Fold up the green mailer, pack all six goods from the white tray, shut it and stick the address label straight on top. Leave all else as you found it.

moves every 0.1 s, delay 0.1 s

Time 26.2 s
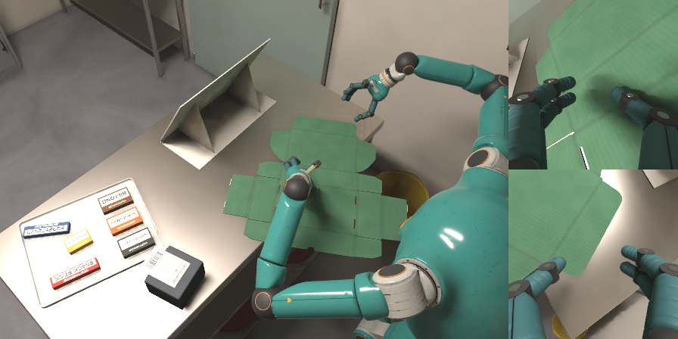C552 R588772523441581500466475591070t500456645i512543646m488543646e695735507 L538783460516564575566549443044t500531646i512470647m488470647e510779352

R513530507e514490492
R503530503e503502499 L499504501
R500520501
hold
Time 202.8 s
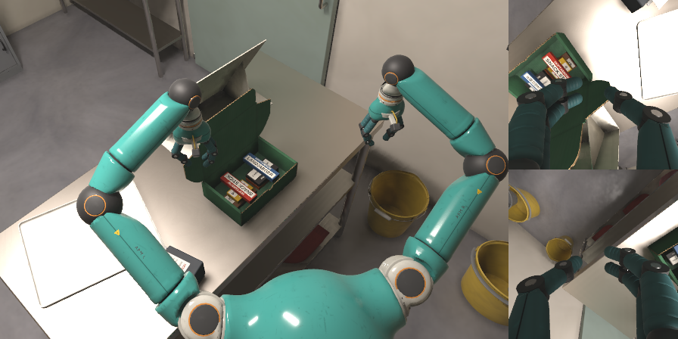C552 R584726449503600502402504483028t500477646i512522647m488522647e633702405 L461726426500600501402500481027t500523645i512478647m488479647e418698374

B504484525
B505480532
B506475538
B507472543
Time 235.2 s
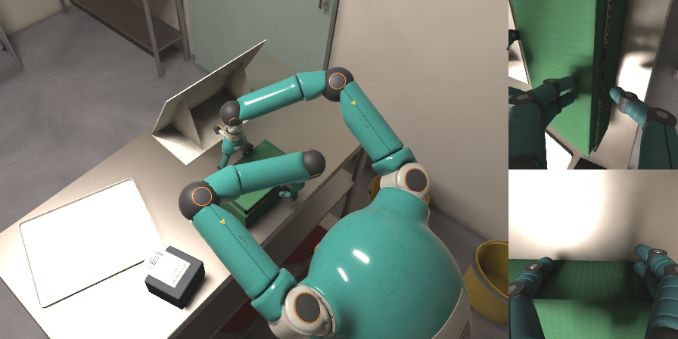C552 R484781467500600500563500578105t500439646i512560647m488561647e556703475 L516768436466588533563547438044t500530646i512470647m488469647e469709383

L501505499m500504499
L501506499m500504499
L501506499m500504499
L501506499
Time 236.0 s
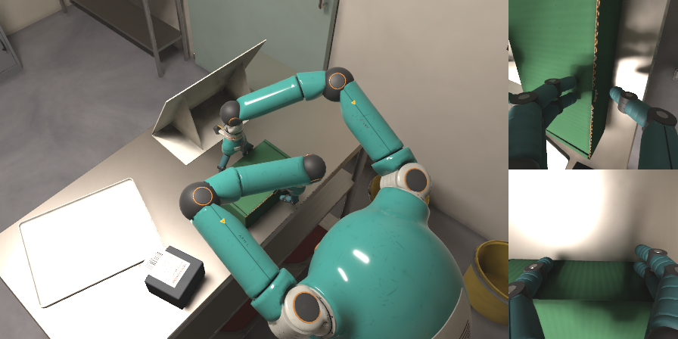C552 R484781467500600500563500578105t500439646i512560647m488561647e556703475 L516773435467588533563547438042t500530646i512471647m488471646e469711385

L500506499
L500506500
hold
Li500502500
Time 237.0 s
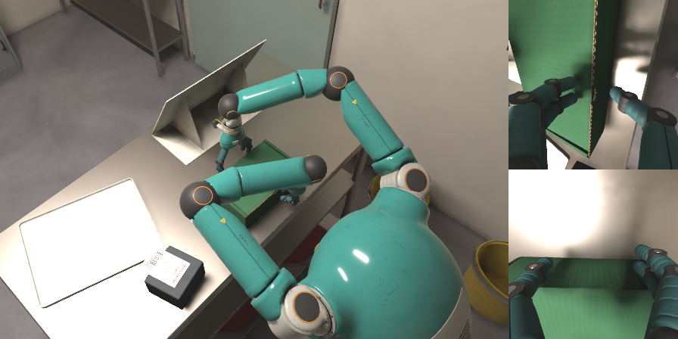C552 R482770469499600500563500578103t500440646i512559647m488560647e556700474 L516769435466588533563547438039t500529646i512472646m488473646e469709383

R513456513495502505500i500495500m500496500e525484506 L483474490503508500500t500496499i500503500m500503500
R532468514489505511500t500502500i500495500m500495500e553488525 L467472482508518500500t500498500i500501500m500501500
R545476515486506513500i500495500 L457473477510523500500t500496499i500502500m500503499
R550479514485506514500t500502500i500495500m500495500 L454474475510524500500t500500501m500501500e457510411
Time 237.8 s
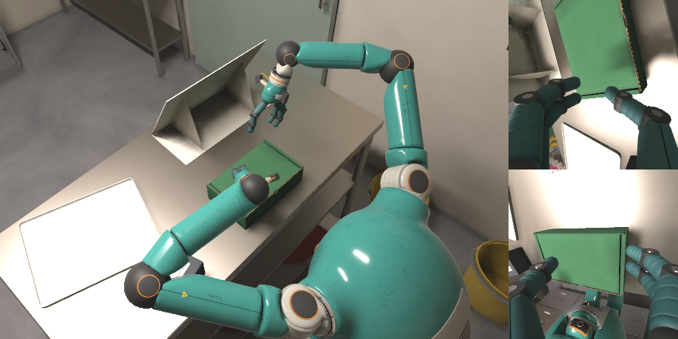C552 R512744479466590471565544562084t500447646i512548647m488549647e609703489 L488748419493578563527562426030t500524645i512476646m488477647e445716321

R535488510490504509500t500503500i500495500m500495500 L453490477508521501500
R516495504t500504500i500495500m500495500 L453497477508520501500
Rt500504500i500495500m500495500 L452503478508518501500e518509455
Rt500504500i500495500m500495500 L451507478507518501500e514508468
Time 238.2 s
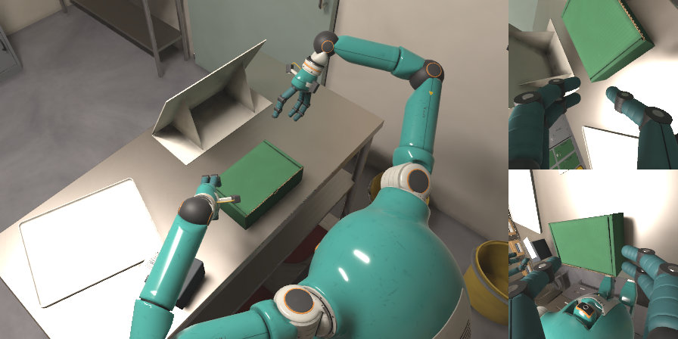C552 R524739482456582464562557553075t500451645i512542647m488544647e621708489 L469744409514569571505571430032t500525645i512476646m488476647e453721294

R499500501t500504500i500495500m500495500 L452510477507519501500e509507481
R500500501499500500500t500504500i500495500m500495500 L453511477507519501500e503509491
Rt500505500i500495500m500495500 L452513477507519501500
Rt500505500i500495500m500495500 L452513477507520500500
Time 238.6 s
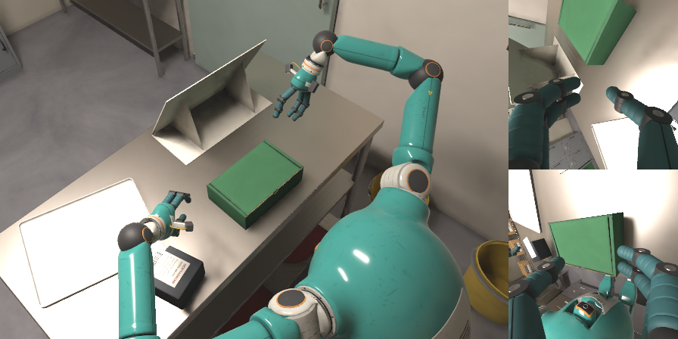C552 R524739483456582463562558553065t500456645i512537647m488538647e621708489 L448748399534561571486578439032t500525645i512476646m488476647e454725289

Rt500505500i500495500m500495500 L452513477507520500500
Rt500505500i500495500m500495500 L453513478507520501500
Rt500505500i500495500m500495500 L456513480507519501500
Rt500505500i500495500m500495500 L463511483505516500500
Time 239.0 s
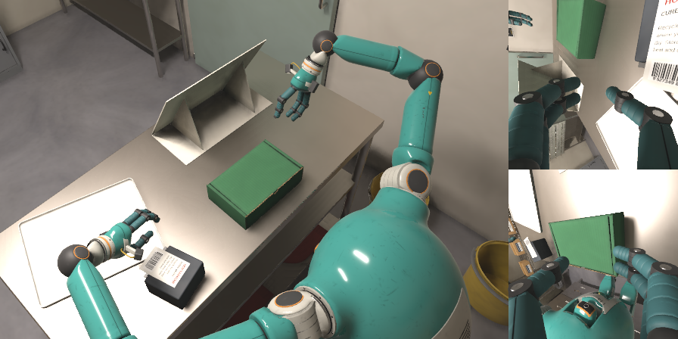C552 R523739483456582463562558553053t500462646i512531647m488533647e621708489 L428752389554553566471585456032t500525645i512476646m488476647e447737300

Rt500505500i500495500m500495500 L468509486504514500500
Rt500505500i500495500m500495500 L475508489503512501500
Rt500505500i500495500m500495500 L488505495
Rt500505500i500495500m500495500 L497501499
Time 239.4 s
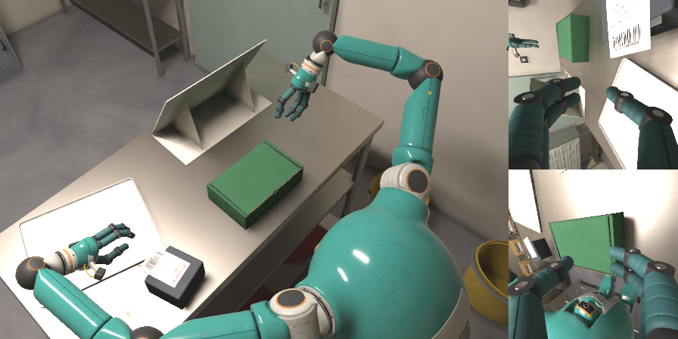C552 R523739483456582463562558553042t500467646i512526647m488527647e621708489 L415756383565548558464588468032t500525645i512476646m488476647e442742316

Rt500505500i500495500m500495500
Rt500505500i500495500m500495500
Rt500505500i500495500m500495500
Rt500505500i500495500m500495500
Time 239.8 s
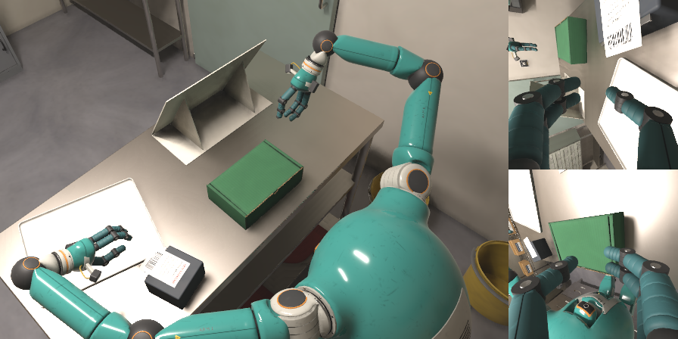C552 R523739483456582463562558553031t500473646i512520647m488522647e621708489 L415756383565549558463587468032t500525645i512476646m488476647e442741316

Rt500505500i500495500m500495500
Rt500505500i500495500m500495500
Rt500505500i500495500m500495500
Rt500505500i500495500m500495500
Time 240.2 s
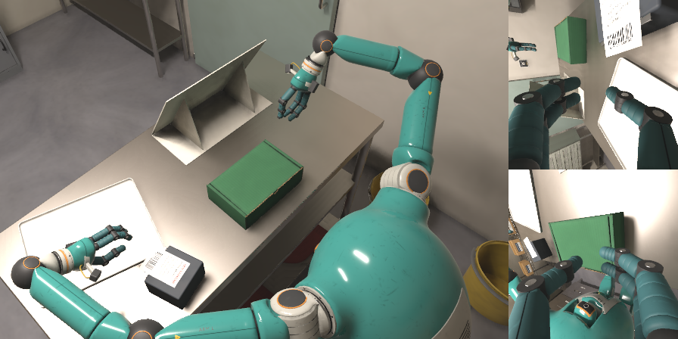C552 R523739483456582463562558553019t500479646i512514647m488516647e621708489 L415756383565549558463587468032t500525645i512476646m488476647e442741316

Rt500505500i500496500m500495500
Rt500505500m500495500
Rt500505500
Rt500505500
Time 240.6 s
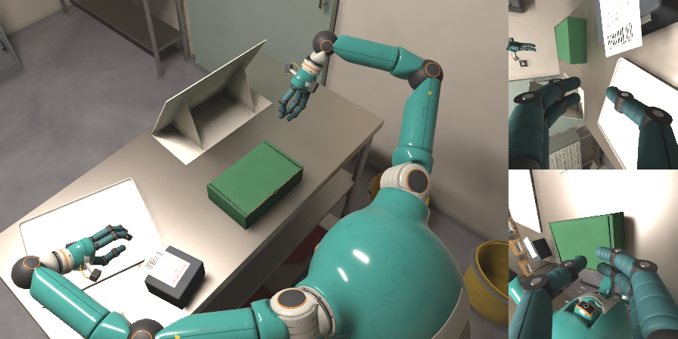C552 R523739483456582463562558553008t500485646i512510647m488511647e621708489 L415756383565549558463587468032t500525645i512476646m488476647e442741316

Rt500503499i500497499m500497499
Rt500502500i500499500m500500499 B499502498
Rm500501500 B497504495
Ri500501500m500501500 B496507493
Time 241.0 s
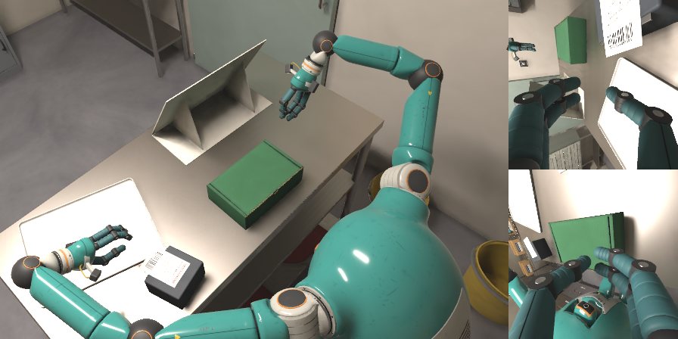C552 R524740483456582463562558553003t500489645i512509646m488509646e621708488 L415756383566549557463587468032t500525645i512476646m488476647e442741316

B494509491
B493511489
B492513487
B491515484
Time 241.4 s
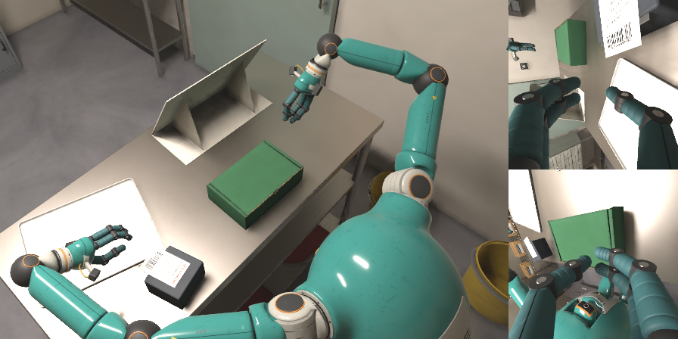C552 R527739479455582464564558551003t500489645i512509646m488509646e624708481 L415756383567549555462587469032t500525645i512476646m488476647e439741315

B490517482
B488519480
B487521478
B486523476
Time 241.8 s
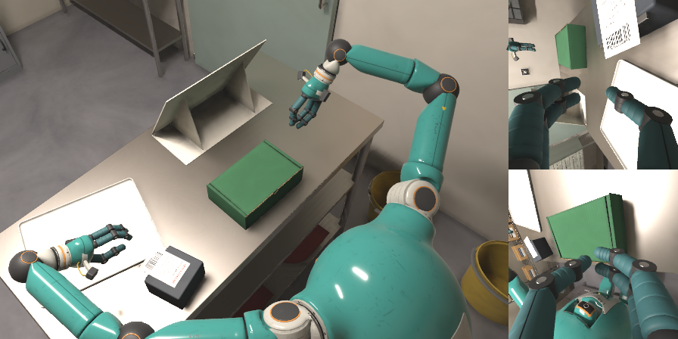C552 R532739473453582467567558547003t500489645i512510646m488509646e630708469 L415756383570549551460587471032t500525645i512476646m488476647e435741314

B485525474
B484526472
B483528470
B483529469
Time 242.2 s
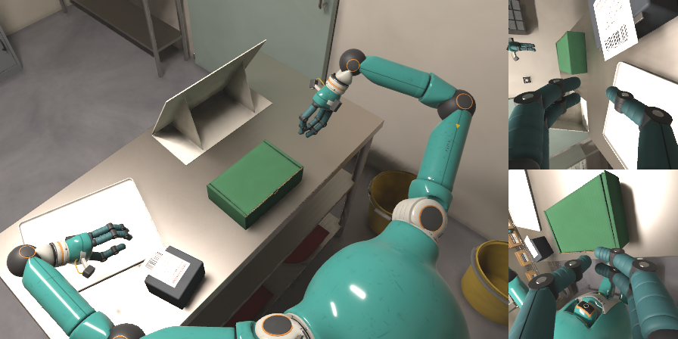C552 R539739464450582471570558542003t500489645i512510646m488509646e637708451 L415756384574549545458587474032t500525645i512476646m488476647e429741313

B482531468
B480533466
B479535464
L500500499 B479536463
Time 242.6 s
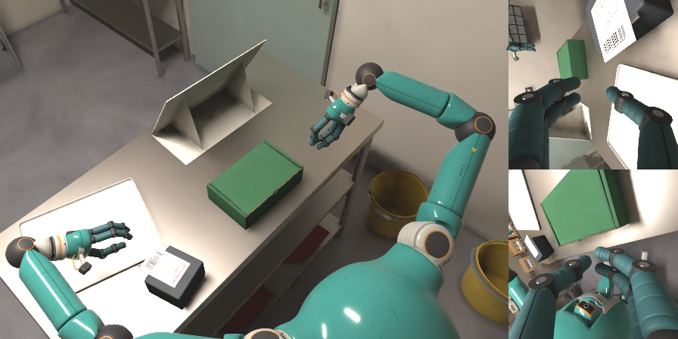C552 R546739451448582476574558534003t500489645i512510646m488509646e642708428 L415756384578549538456587478032t500525645i512476646m488476647e422741313

B479536462
L499501501500500499500 B478537461
B478538461
B477539459
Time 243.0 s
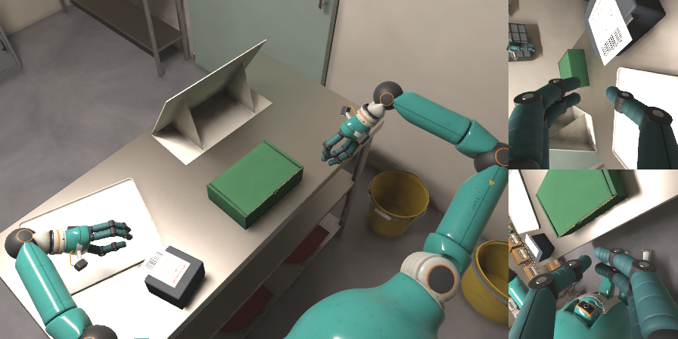C552 R553740436445582482578558525003t500489645i512510646m488509646e646708402 L415756385583549528454587484032t500525645i512476646m488476647e414742313

B477540459
B476541458
B476541458
L500500500 B476541457
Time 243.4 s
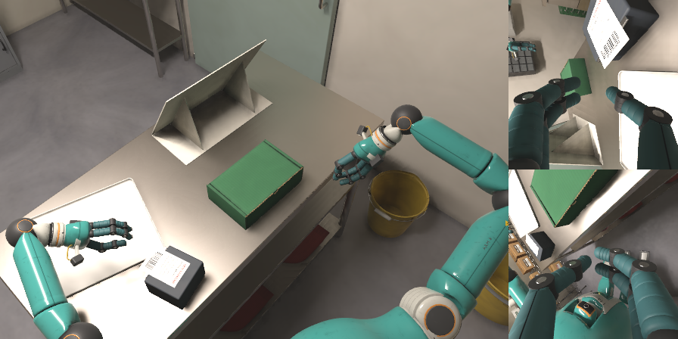C552 R558739419443582489580558516003t500489645i512510646m488509646e646708373 L415756386586548518453587490032t500525645i512476646m488476647e405742315

B476541457
B476542456
B476542457
B476541457
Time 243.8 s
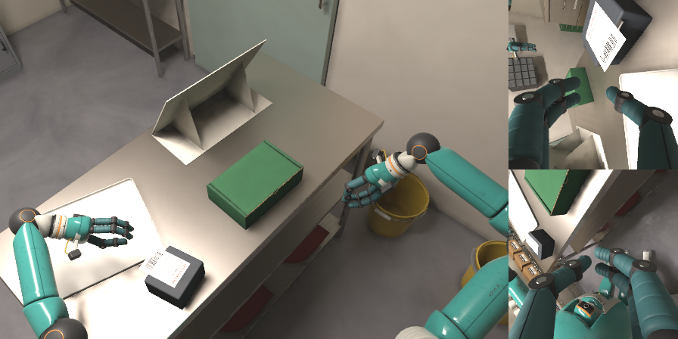C552 R562739400442582497581558505003t500489645i512510646m488509646e643708344 L415756386587548506452587496032t500525645i512476646m488476647e396741318

B476541457
B476541458
B476540459
B477539459
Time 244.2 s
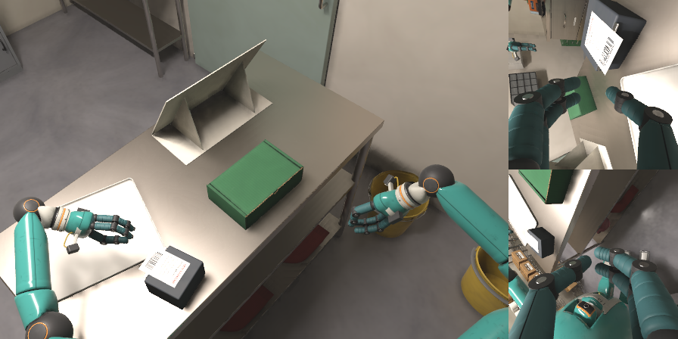C552 R563739382442582504581558494003t500489645i512510646m488509646e636708315 L415756387587549495452587502032t500525645i512476646m488476647e387741321

B478538460
B478538461
B478537462
B478536462
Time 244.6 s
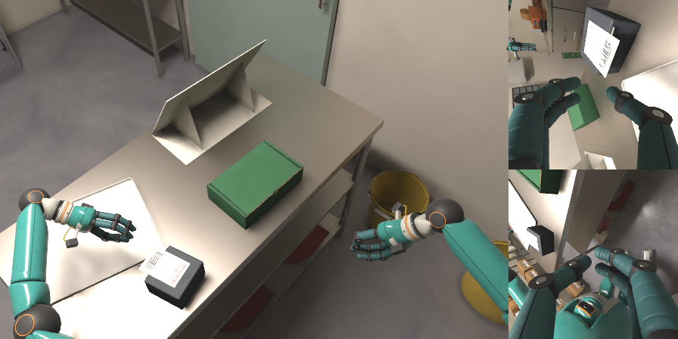C552 R562739365443582511580558485003t500489645i512510646m488509646e626708290 L416756388586549484452587508032t500525645i512476646m488476647e380741326

B480534464
B481533465
B481531468
B482530469
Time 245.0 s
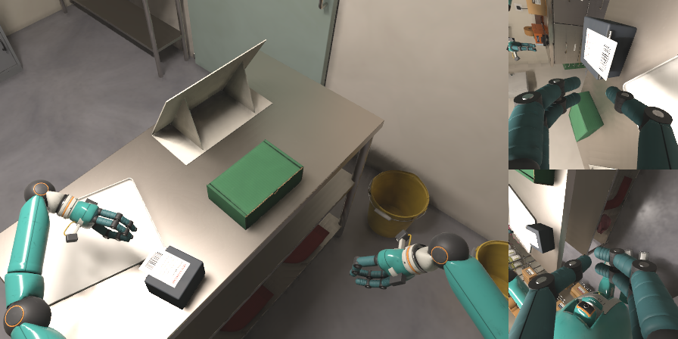C552 R559739350445582517578558476003t500489645i512510646m488509646e615708269 L416756388584548475453587513032t500525645i512476646m488476647e374741330

B483529470
B484527471
B485525474
B486523476
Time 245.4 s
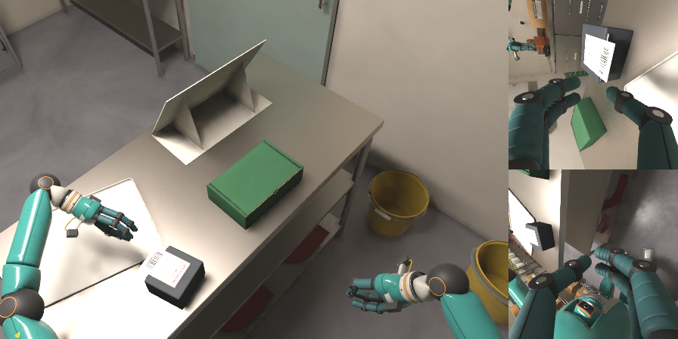C552 R555739338447582522576558469003t500489645i512510646m488509646e604708252 L416756389581548468455587517032t500525645i512476646m488476647e369741334

B487521478
B488519479
B489517482
B490516484
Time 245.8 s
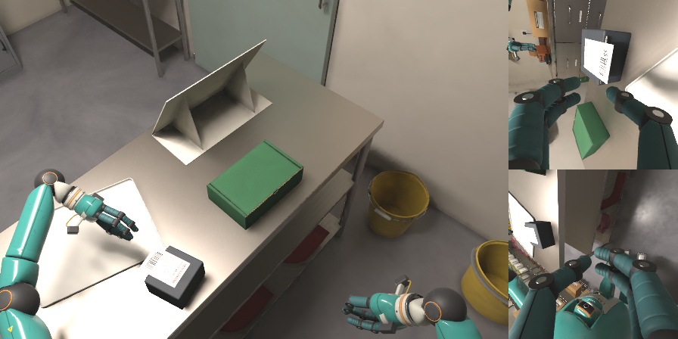C552 R552739329448582526573558464003t500489645i512510646m488509646e595708241 L417756389579548463456587520032t500525645i512476646m488476647e366741338

B492514486
B493511488
B494509490
B496507493
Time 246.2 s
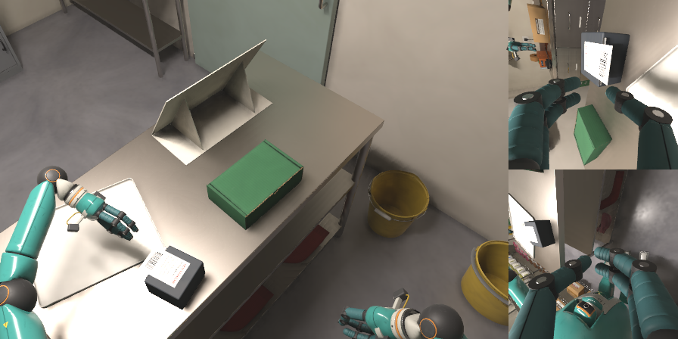C552 R549739324449582528572558461003t500489645i512510646m488509646e590708235 L417756389578548459457588522032t500525645i512476646m488476647e365741340

B497505495
hold
hold
hold
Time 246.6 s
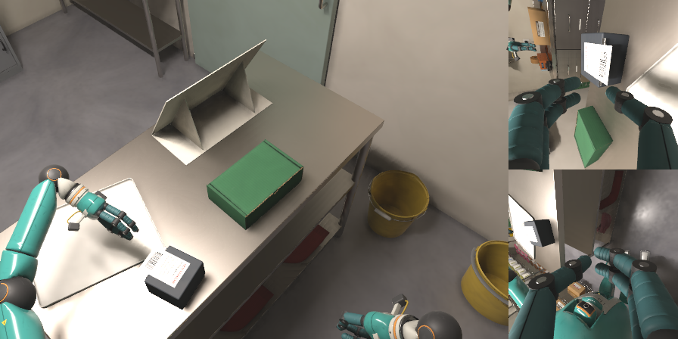C552 R548739322450582528571558460003t500489645i512510646m488509646e588708233 L417756389577548458457588523032t500525645i512476646m488476647e364741340

hold
hold
hold
hold
L501517494498500495500
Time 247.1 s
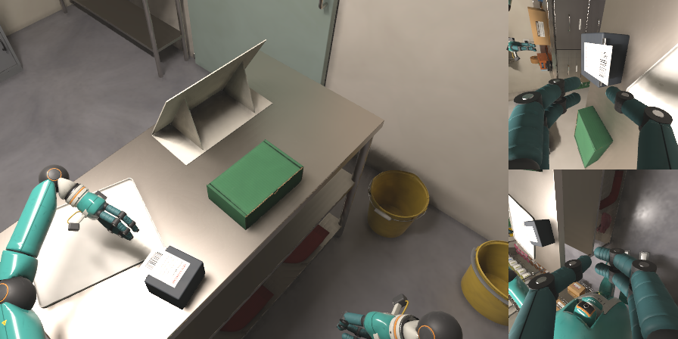C552 R548739322450582528571558460003t500489645i512510646m488509646e588708233 L417756389577548458457587523032t500525645i512476646m488476647e364741340

L502534488495500491500
L504536486495499490500
L509526487496499491500
L515516487497500494500
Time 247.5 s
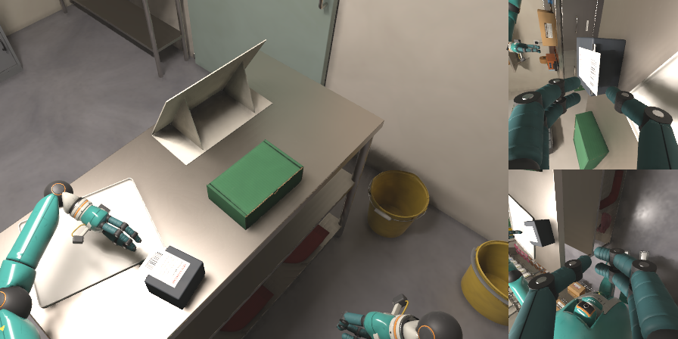C552 R548739322450582528571558460003t500489645i512510646m488509646e588708233 L419768384582536457468593517032t500525645i512476646m488476647e357751335

L518507489
L519503490499500498500
L517502491e498511497
L510501494
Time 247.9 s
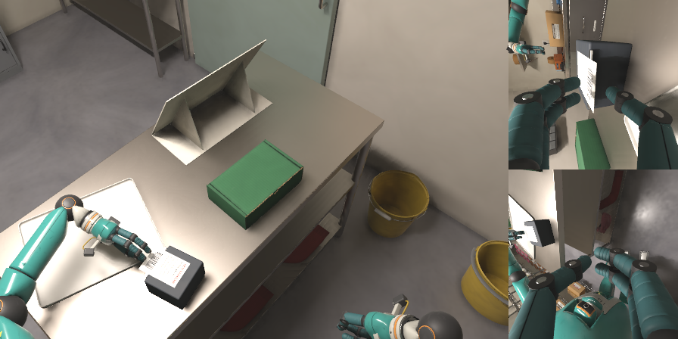C552 R548739322450582528571558460003t500489645i512510646m488509646e588708233 L426771379584531455472595514032t500525645i512476646m488476647e356755334

hold
hold
Lt500496500i500503500m500504500
Lt500495500i500504500m500505500
Lt500495500m500505500
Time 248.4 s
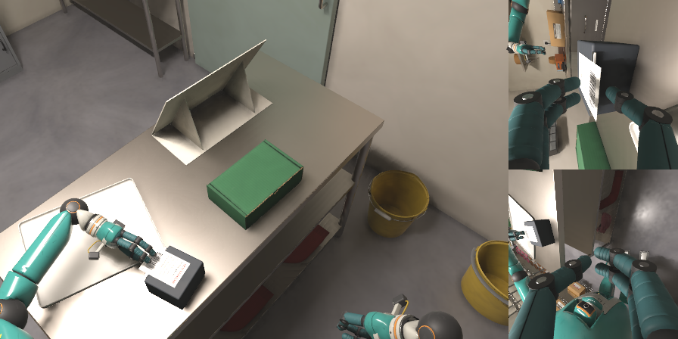C552 R548739322450582528571558460003t500489645i512510646m488509646e588708233 L428771378584531456472595514029t500523645i512477646m488478647e356756333

Lt500495500i500504500m500505500
Lt500495500i500504500m500505500
Lt500495500m500505500
Lt500495500i500504500m500505500
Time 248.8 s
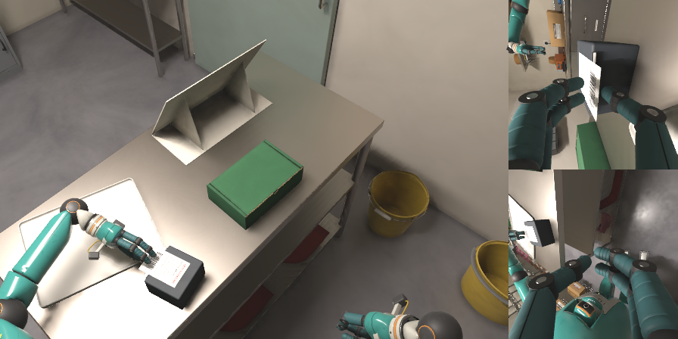C552 R548739322450582528571558460003t500489645i512510646m488509646e588708233 L428771378584531456472595514017t500517645i512482646m488483647e356756333

Lt500495500i500504500m500505500
Lt500495500m500505500
Lt500495500i500504500m500505500
Lt500495500i500504500m500505500
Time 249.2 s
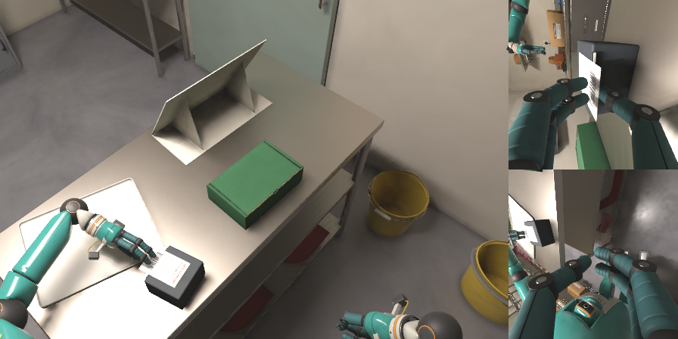C552 R548739322450582528571558460003t500489645i512510646m488509646e588708233 L428771378584531456472595515007t500511645i512486646m488489647e356756333

Lt500495500i500504500m500505500
Lt500496500i500504500m500505500
Lt500500499i500504501m500501500
Lt500501499i500504500m500500499
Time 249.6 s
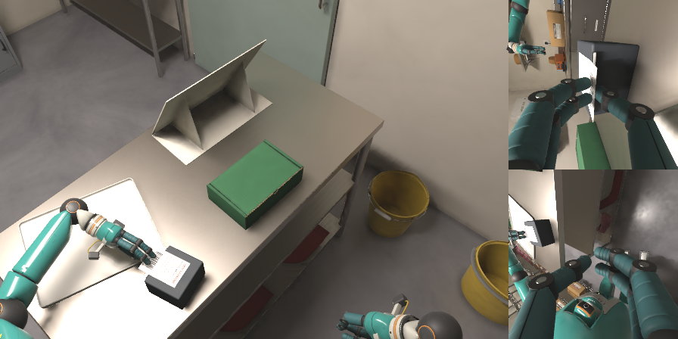C552 R548739322450582528571558460003t500489645i512510646m488509646e588708233 L428771378584531456472595515000t500508646i512490646m488492648e356756333

Li500505500
Lt500496499i500502499m500504499
Lt500490497i500504498m500508498
Lt500486494i500507496m500511496
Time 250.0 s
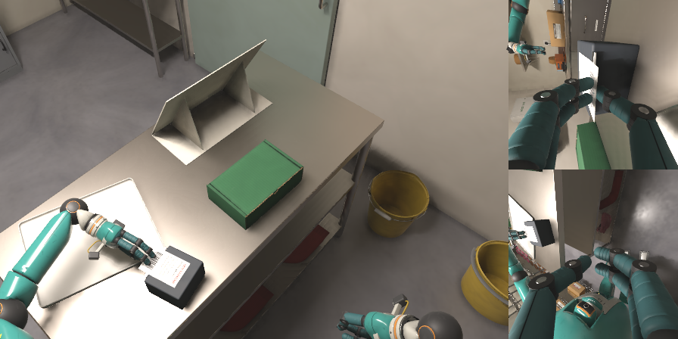C552 R548739322450582528571558460003t500489645i512510646m488509646e588708233 L428771378584531456472595515000t500509645i512493647m488492647e356756333

Li500509496m500512495
Lt500487494
Lt500488494i500509496m500513494
hold
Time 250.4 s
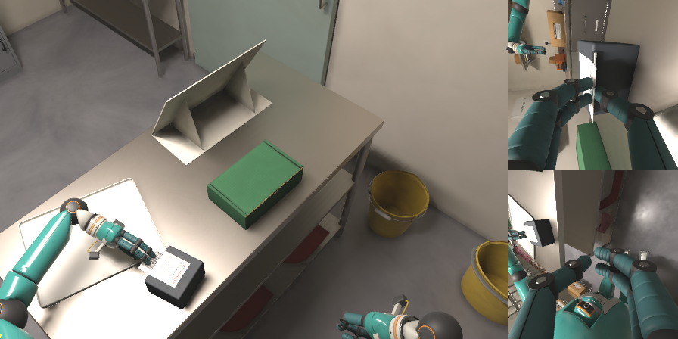C552 R548739322450582528571558460003t500489645i512510646m488509646e588708233 L428771378584531456473595515000t500506645i512493646m488493647e356756333

hold
L502494500501500502500
L504488499502500504500
L505483498503500505500
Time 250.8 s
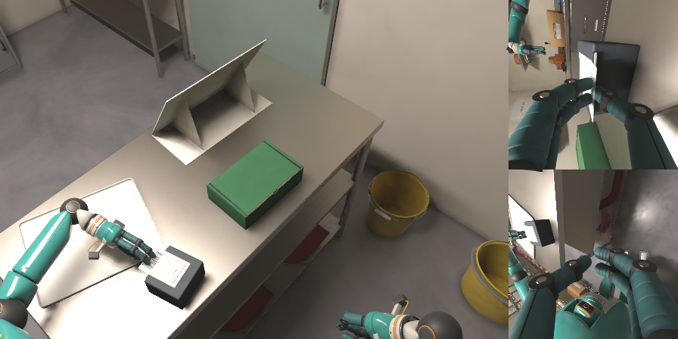C552 R548739322450582528571558460003t500489645i512510646m488509646e588708233 L429769378583533456471594516000t500506645i512493646m488494647e355754333

L506482497503500505500
L507479497503500506500
L507477496503500506500
L507476496503500506500
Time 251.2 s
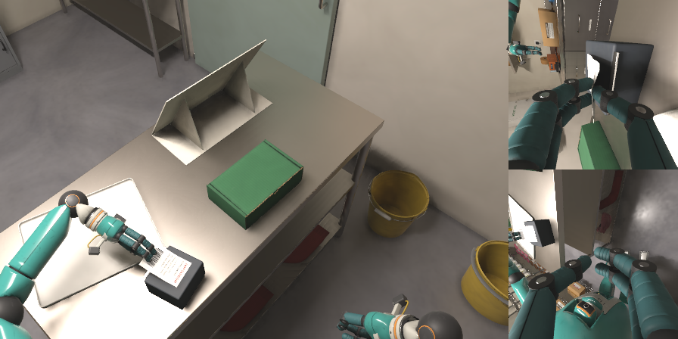C552 R548739322450582528571558460003t500489645i512510646m488509646e588708233 L431761377580542457463591520000t500506645i512493646m488494646e355749334

L506476497503500506500
L503474498503500505500
L499472500502500504500t500493497i500506498m500508497
L496471502501500503500e506484504
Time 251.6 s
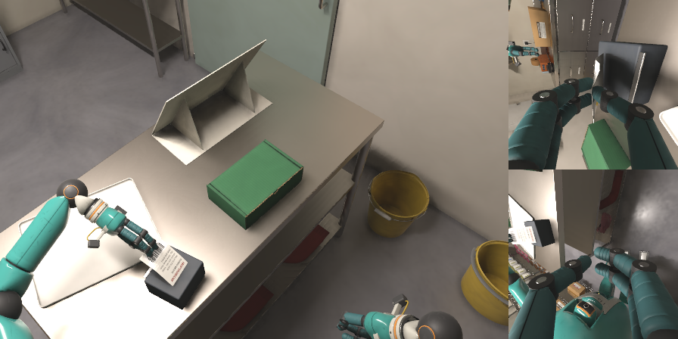C552 R548739322450582528571558460003t500489645i512510646m488509646e588708233 L433750376576551460455586524000t500506645i512493646m488494646e357743336

L494473504501500502500i500506497e506486503
L496484502e504490503
L499495501e501497500
hold
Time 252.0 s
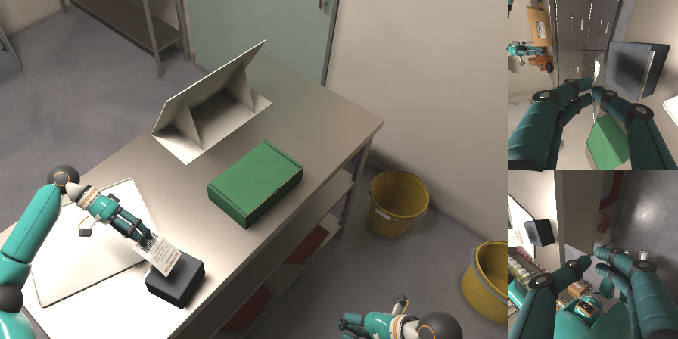C552 R548739322450582528571558460003t500489645i512510646m488509646e588708233 L431742377575553460453585525000t500506645i512492646m488495647e359738337

hold
hold
B501499501
B501497503
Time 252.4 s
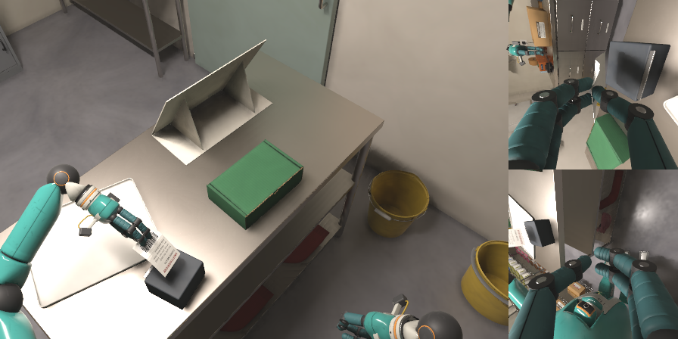C552 R548739322450582528571558460003t500489645i512510646m488509646e588708233 L431742377575553460453585525000t500506645i512492646m488495647e359738337

B502494506
B503492509
B505490511
L500500500 B506487514
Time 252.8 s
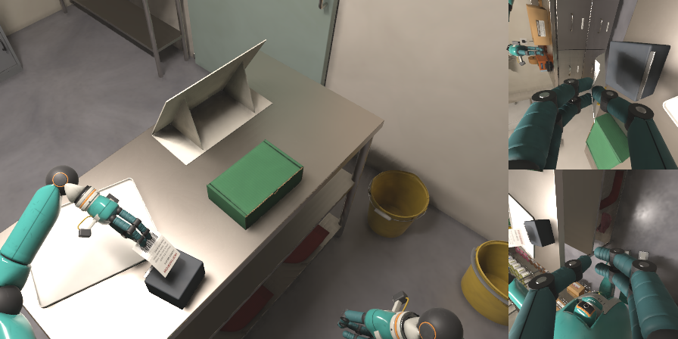C552 R549739324449582527572558462003t500489645i512510646m488509646e592708237 L431742376576553462453585524000t500506645i512492646m488495647e360738334

B506485516
B507483518
B508482520
B509480522
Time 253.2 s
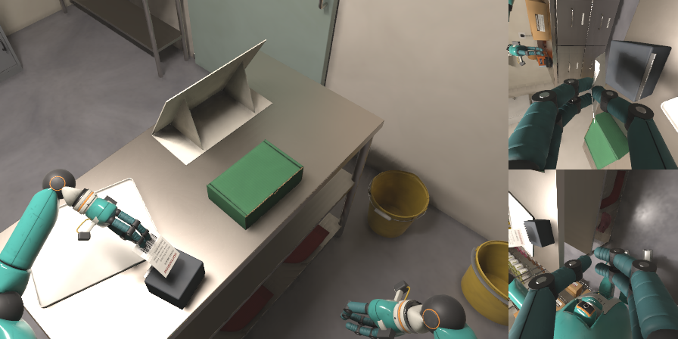C552 R552739329448582525574558465003t500489645i512510646m488509646e599708245 L431741375578553466452585522000t500506645i512492646m488495647e362738330

Lm500509495 B510477525
B511475527
B512474529
B513472530
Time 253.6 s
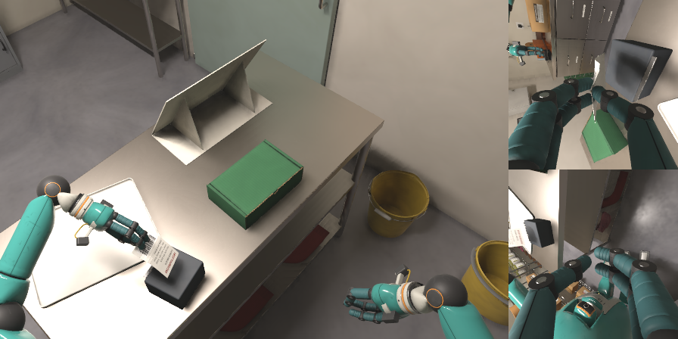C552 R555739337446582521577558471003t500489645i512510646m488509646e609708257 L430741374580553472450585518000t500506645i512492646m488495646e365738323

B513471532
B514469534
B515468536
B515467536
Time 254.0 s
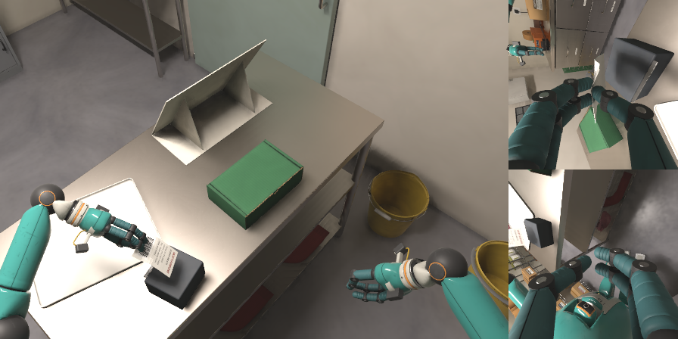C552 R557739348444582515579558479003t500489645i512510646m488509646e619708274 L430742372582553480449585513000t500506645i512492646m488495646e371738315

B516465537
B516464539
B517463541
B517463541
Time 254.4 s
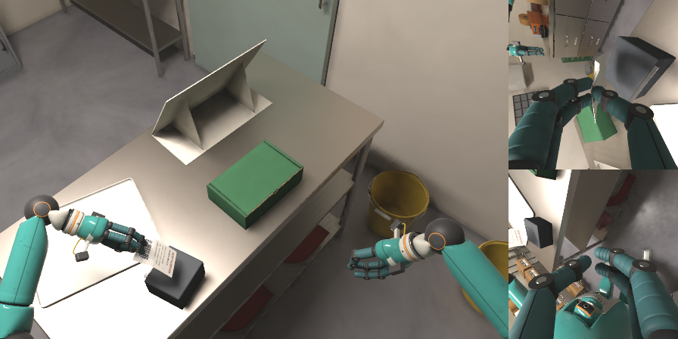C552 R560739361443582508581558488003t500489645i512510646m488509646e630708295 L430742370584553490447585507000t500506645i512492646m488495646e378738306

B518462542
B518461543
B518461543
B519460544
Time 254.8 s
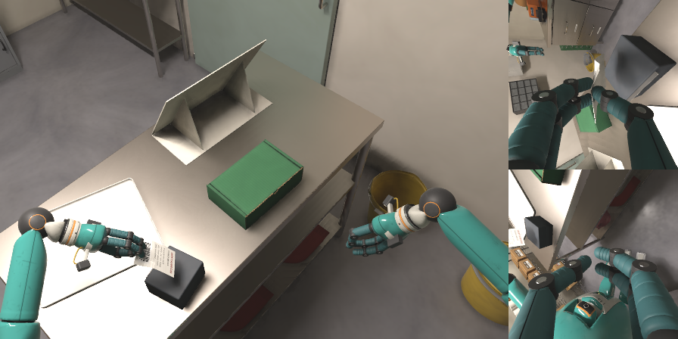C552 R560739375442582501582558499003t500489645i512510646m488509646e638708319 L430742368585553501447585500000t500506645i512492646m488495646e387738297

B519460544
B518460544
B518460543
B518461543
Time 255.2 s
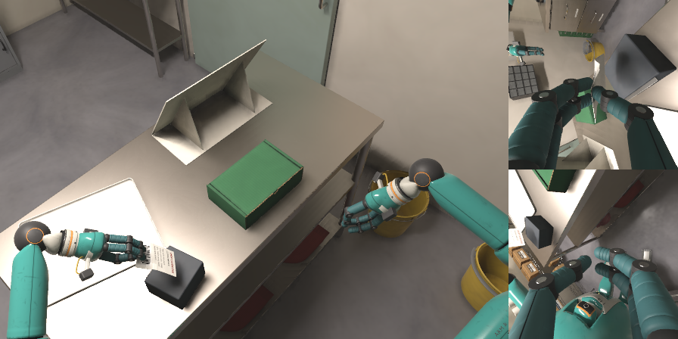C552 R558739390443582493581558510003t500489645i512510646m488509646e643708345 L431742366584553512448585493000t500506645i512492646m488495646e397738290

B518461543
B518461543
B518462542
B518463541
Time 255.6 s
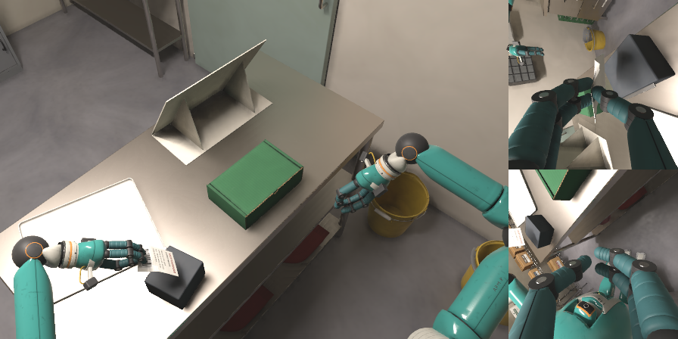C552 R555739404444582486579558520003t500489645i512510646m488509646e645708370 L432742363582553523449585486000t500506645i512492646m488495646e408738284

B517464540
B516464539
B515465538
B515466537
